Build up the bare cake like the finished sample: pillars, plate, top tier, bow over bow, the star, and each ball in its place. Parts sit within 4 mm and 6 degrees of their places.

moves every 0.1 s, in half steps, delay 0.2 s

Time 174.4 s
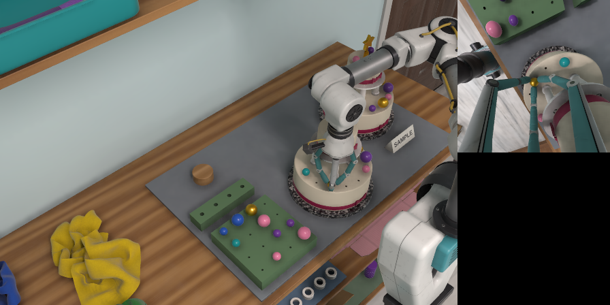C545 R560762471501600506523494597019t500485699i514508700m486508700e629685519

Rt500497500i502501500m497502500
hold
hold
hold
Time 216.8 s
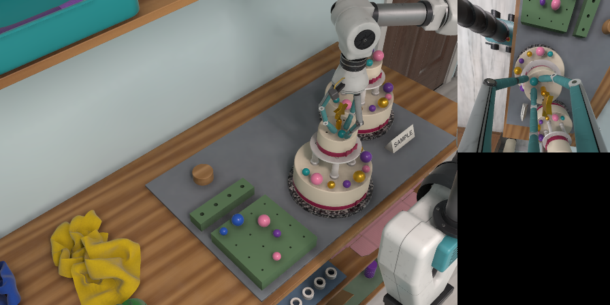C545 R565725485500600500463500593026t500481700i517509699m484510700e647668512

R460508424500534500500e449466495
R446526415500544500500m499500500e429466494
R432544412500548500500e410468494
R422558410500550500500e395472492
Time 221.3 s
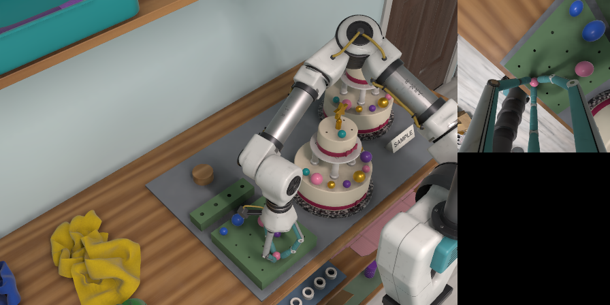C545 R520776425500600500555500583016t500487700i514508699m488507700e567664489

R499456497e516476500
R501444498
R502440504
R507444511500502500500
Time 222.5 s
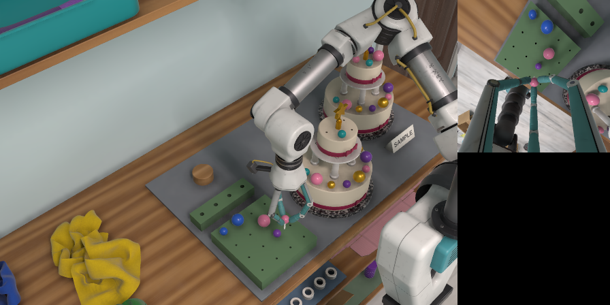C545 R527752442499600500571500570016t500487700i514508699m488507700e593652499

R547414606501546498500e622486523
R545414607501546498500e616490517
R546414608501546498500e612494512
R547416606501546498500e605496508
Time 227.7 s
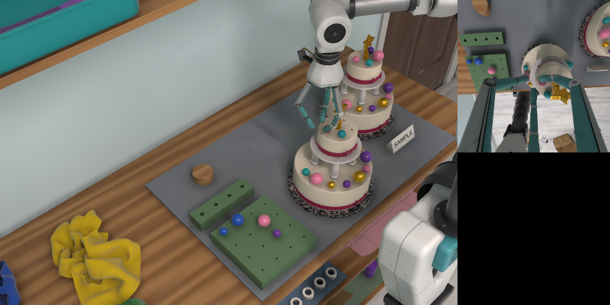C545 R548725487500600500599500512027t500480700i517510699m483510700e632650505

R444582396e405500494
R447588390e402504492
R445590391e395506487
R445590391t500499500e389510482
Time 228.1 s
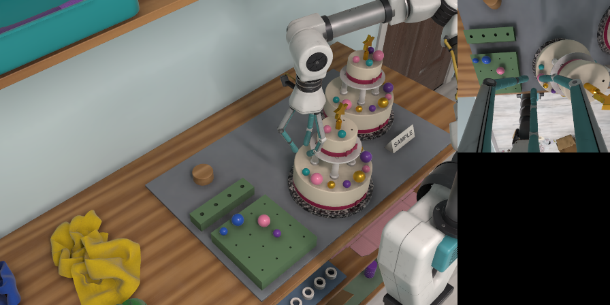C545 R537737473501600501599499512027t500480700i518510700m483510700e616649504

R444590393e384514476
R446588397e384520471
R451582407e392522469
R458572420e407524471
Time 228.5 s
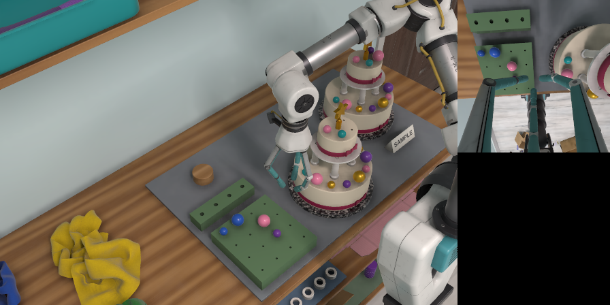C545 R528752456501600501599499512028t500479700i518510700m482510700e596650499

R469560439e431522479
R480548460e453520488
R490532478e476516497
Re490510501
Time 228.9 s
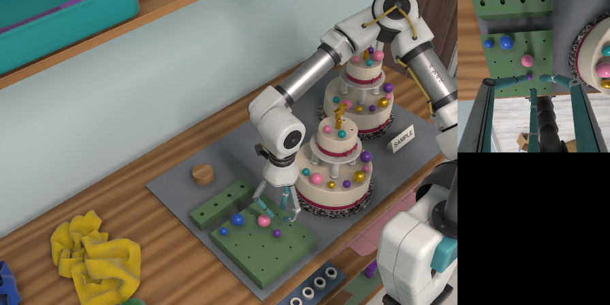C545 R522763444501600501599499512028t500479700i518510700m482510700e583653495

hold
hold
hold
R500512496
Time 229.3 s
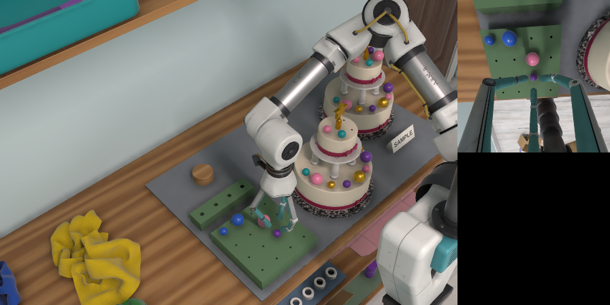C545 R521767443500600500599500512028t500479700i518510700m482510700e581654495

R500524496
R500538496
R501542498500502500500
R501538498
R499532497
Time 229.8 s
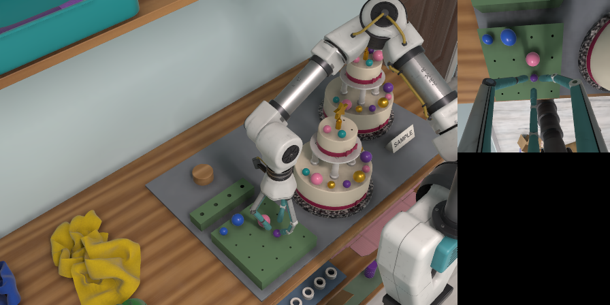C545 R521771443500600500599500512028t500479700i518510700m482510700e579657495

R500520496
hold
hold
Rt500504500i497499500m504498500
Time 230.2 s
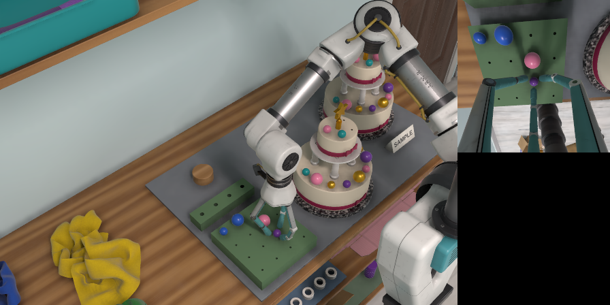C545 R521776443500600500599500511028t500479700i518510700m482510700e577659495

Rt500506500i496497500m505497500
Rt500506500i496497500m505497500
Rt500506500i496497500m505497500
Rt500501500i499500500m506497500
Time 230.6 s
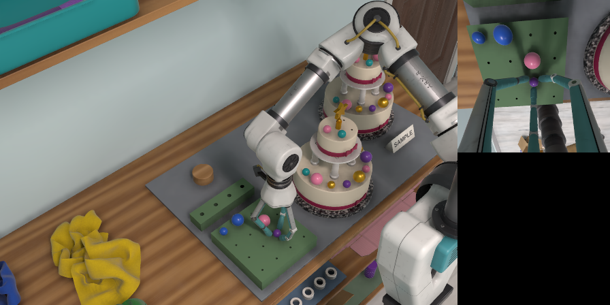C545 R521776443500600500599500511020t500484700i515508700m486508700e577659495

Rt500505498i495497498m506497497
Ri493497498m506496497
Rm505497497
Ri494497498m505496498
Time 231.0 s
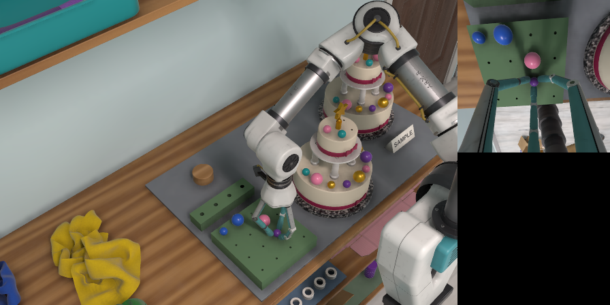C545 R521776442500600500599500511017t500486700i514508700m489507700e577659495

hold
hold
R499486497
R499472497
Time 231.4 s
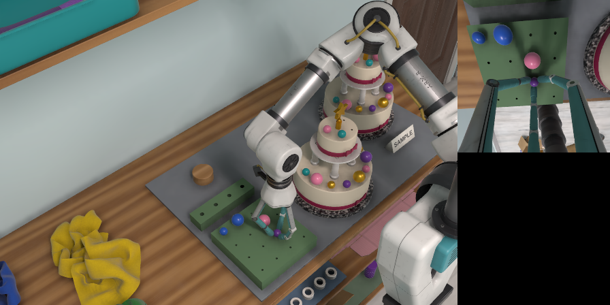C545 R521776443500600500599500511016t500486699i514508700m488507700e577659495

R499452497
R502436501e531470500
R506426509
R512422522
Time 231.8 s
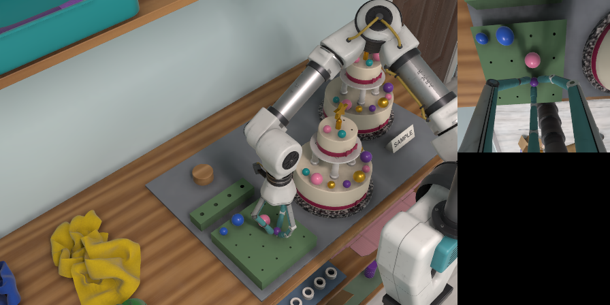C545 R521772443500600500599500511016t500486699i514508700m488507700e580656495

R522418544500498500500
R532414566
R539408585
R545406598500498500500e618486537
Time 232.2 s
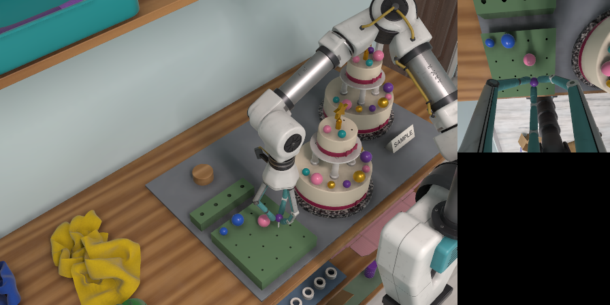C545 R523759447500600500599500512016t500486699i514508700m488507700e590651498

R548404602500496500500e619490531
R548402602501496498500e615492526
R549404603501496498500e610498520
R549402603501496498500i495496498m506497498e604500514
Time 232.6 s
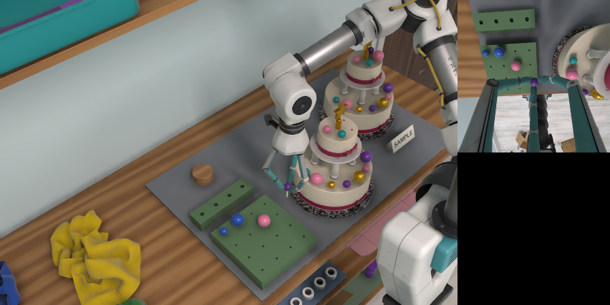C545 R530744463499600500599501513016t500486699i514508700m488507700e610649503

R551406604501496498500e599504511
R556406604e594508508
R560412605501496498500e590510506
R567418605e588514505
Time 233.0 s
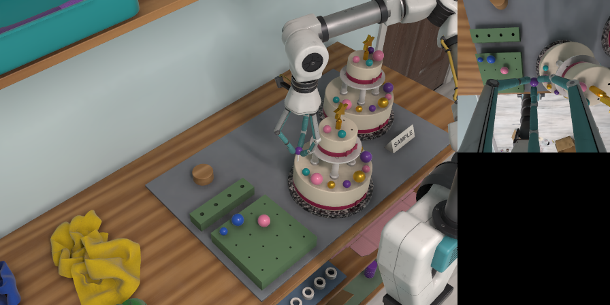C545 R538729480499600500599501515016t500486699i514507700m488507700e626649505

R576426603501496498500e587518504
R581436597501496498500e585522503
R585454580501496498500e583526502
R586472559501496498500e582530501
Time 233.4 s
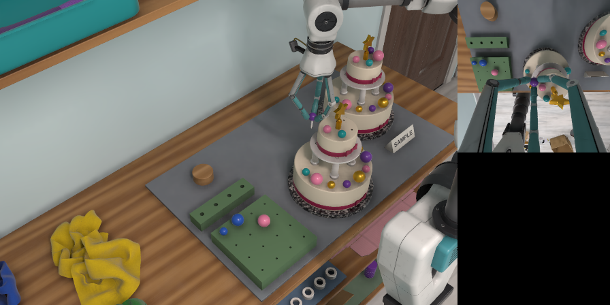C545 R549717497500600500598500517016t500486699i514507700m488507700e640651505

R584496528501496498500e583534499
R581514502
R566528484
R546530479
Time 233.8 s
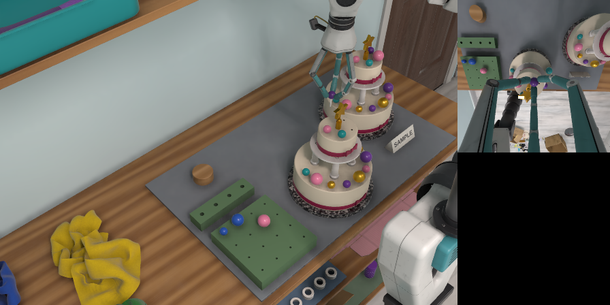C545 R563713507500600500598500519016t500486699i514507700m488507700e652656505

R525522482
R510512487500500500500i494497498m505496498
hold
R500500496
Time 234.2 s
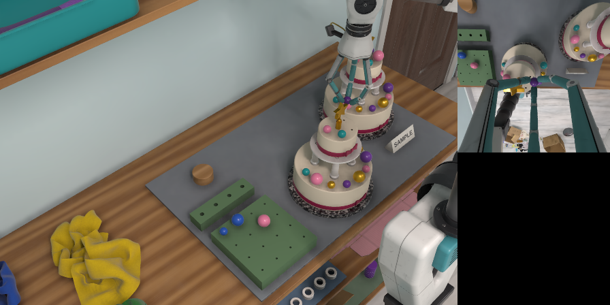C545 R571717504500600500598500520016t500486699i514507700m488507700e658660505

hold
hold
R496504491
R492508486
R490512482
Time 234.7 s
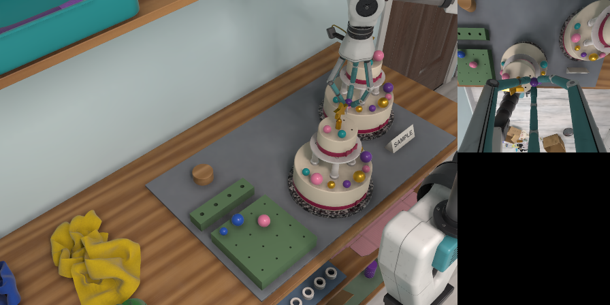C545 R571718504500600500598500520016t500486699i514508700m488507700e658660505

R490512482
R492512486
R496512491
R499514494
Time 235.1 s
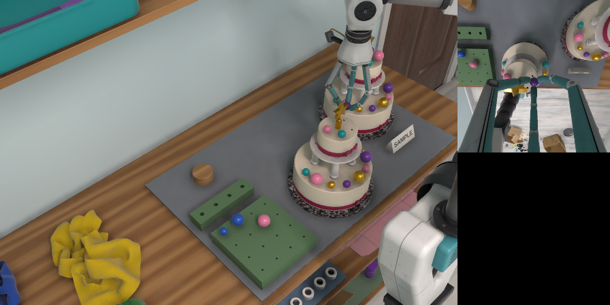C545 R570720502500600500598500520016t500486699i514508700m488507700e657660506

R499514497
Ri493497497
hold
hold
